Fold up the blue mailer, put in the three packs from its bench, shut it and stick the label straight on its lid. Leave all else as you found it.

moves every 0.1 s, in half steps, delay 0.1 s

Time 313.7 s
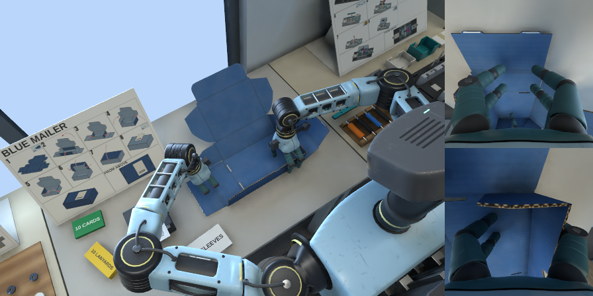C558 R538737385509598485550483415068t519458631i519543631m481543631r481458631e609676405 L469733366521597512449500586040t519527631i519471631m481472631r481528631e448659287

Rt500491499m500501500 L490526614484500531500
Rr500492500 L527510587498500508500
Rm500499499 L538488528521500469500
Rr500491500 L540464478531500451500
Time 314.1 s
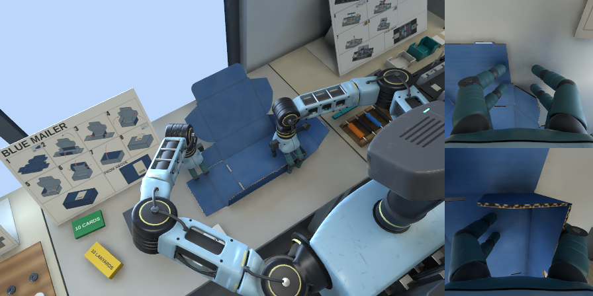C558 R538737385509598485550482415069t519458631i519543631m481544631r481458631e608675405 L463738381508600504449501586040t519527631i519471631m481472631r481528631e454659307

Rt500490500m500499500 L544444454527500460500
L564440463r500499500
Rr500490500 L588444486505500492500
L605462511497500502500
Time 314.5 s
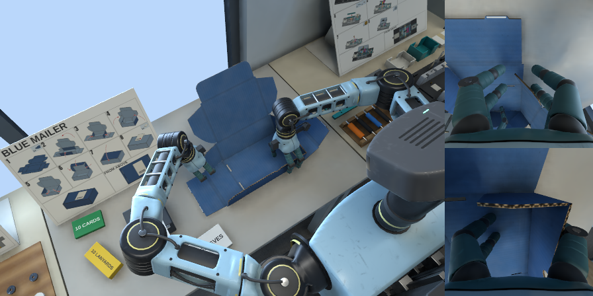C558 R538737385509598485550482415070t519457631i519543631m481543631r481458631e609676405 L470730376528594517449499586040t519527631i519471631m481472631r481529631e450660294

L611482533491500512500
L602512552485500521500e543472608
L583540566482500528500r500498499
Rr500490500 L556554569483500529500
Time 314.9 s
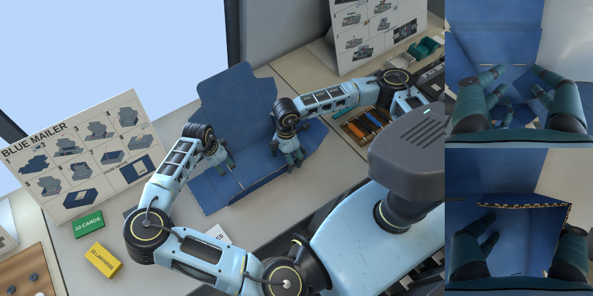C558 R538737385509598485550483415070t519456631i519543631m481543631r481458631e608676405 L487726380523596514449500586040t519527631i519471631m481472631r481528631e452656302

Rt500493500 L530556557485500526500
L511542538489500521500
L501524521r500501501
Lr500502501
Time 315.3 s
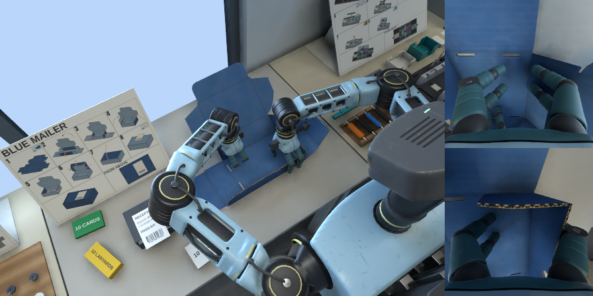C558 R539737385509598485550483415070t519456631i519543631m481543631r481458631e608676405 L494734388510599505449501586040t519527631i519471631m481472631r481526630e462656319

L498500501
L493484485506500491500r500504501
Rm500499500r500489500 L481458462517500473500r500504501
L452442438523500460500
